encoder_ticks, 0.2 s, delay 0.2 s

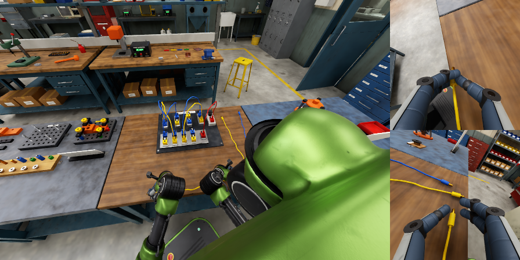R joints 0 -41 139 -53 -81 163, 171 -419 51, -44 -79 -43, -88 29 38, 17, tips 0 -17 145, 12 17 146, -12 16 147. L joints -59 1 122 -33 -97 162, 375 -5 63, 29 56 -78, 66 -70 -26, 0, tips 0 8 144, 12 1 143, -12 -13 148. Torso joints 589. Base. Head -38 48. Camera 93 -49 733, 52 -41 -75, -61 -79 0
2053,1583,3630,1449,1122,3898,17,0,-17,145,12,17,146,-12,16,147,1382,2064,3440,1674,941,3891,0,0,8,144,12,1,143,-12,-13,148,589,0,0,2048,1619,2599

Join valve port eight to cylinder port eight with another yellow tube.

2058,1585,3627,1451,1126,3897,17,0,-18,145,12,17,146,-12,17,147,1381,2064,3439,1673,941,3891,0,0,-1,140,12,3,142,-12,5,140,589,0,0,2048,1620,2599
